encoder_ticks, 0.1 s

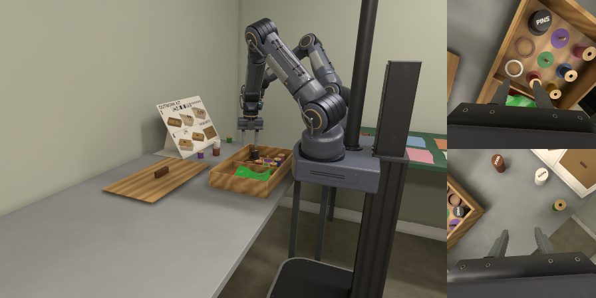R joints 33 36 14 89 -9 44 -67, 519 -342 153, 19 29 -94, 75 -66 -5, 50. L joints -26 51 8 104 -36 43 -4, 395 -22 118, 0 0 -100, -92 -40 0, 44. Torso joints 580. Base. Camera -59 1230 510, 40 -86 -30, -91 -42 1
2423,2453,2204,3066,1944,2554,1286,50,1750,2625,2143,3232,1642,2533,1999,44,580,0,0,2048

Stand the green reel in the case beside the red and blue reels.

2364,2485,2151,3015,1926,2558,1399,50,1835,2614,2150,3197,1632,2559,1879,44,580,0,0,2048
